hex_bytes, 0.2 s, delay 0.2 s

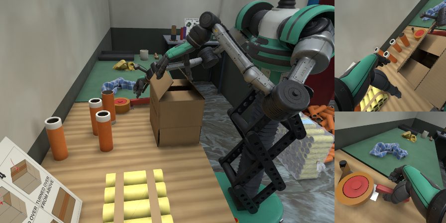R -157 521 1196, -37 92 -11, -31 -1 95, 46, tips 15 17 125, 21 77 125, 4 78 125, -12 79 122, -27 80 109. L 39 270 797, -1 100 0, 98 1 -18, 96, tips 15 10 124, 21 -101 126, 4 -103 125, -13 -104 122, -28 -102 104. Base. Camera 599, 2 47 88, 100 -4 0

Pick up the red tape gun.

7FA7F784480080080083E800800800800800800800800800800800800800800800800800800800800800000800800800800800800800800800800800800800800800800800800
